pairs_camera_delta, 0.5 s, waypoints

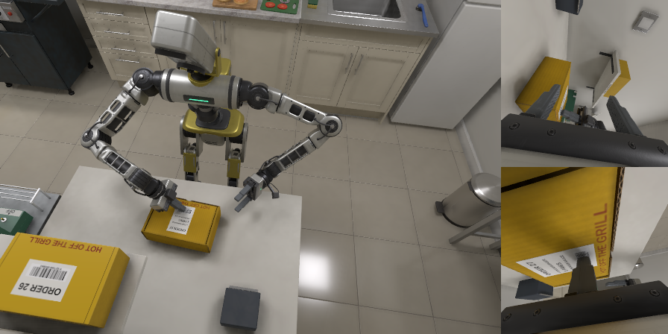R -266 160 1112, 53 57 62, 20 -80 56, 0. L -47 139 1092, -65 62 -45, 4 -56 -83, 80. Base. Camera 1118, 4 -56 -83

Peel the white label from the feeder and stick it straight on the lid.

R: position x=-46 y=-37 z=-42 rotation rx=+0.3 ry=-0.2 rz=+0.1 grip=+27 | L: position x=+0 y=+0 z=-1 | base forward=+0 left=+0 turn_left=+0.0
